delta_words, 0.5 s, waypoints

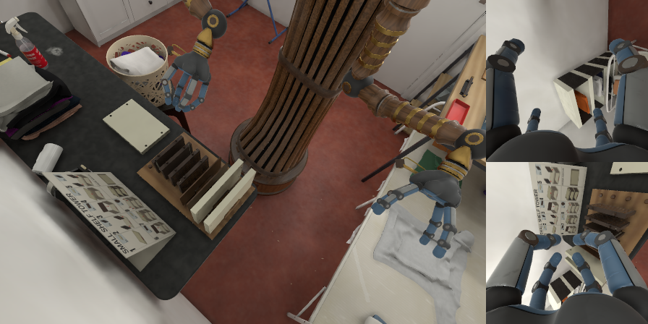R -158 680 545, -42 64 -64, 84 54 -1, 40, tips 0 -30 179, 30 0 179, 0 30 179, -30 0 179. L 530 643 133, -50 57 -65, -11 71 70, 195, tips 0 110 179, 110 0 179, 0 -110 179, -110 0 179. Base. Camera 1803, 9 90 44, 99 -10 0

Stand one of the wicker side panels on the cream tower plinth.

R right 3 up 1 near 2 tipaway 0 open 1t500500500i500500500m500500500r500500500 L right 3 down 2 near 3 tipaway 0m500500500 B494524442
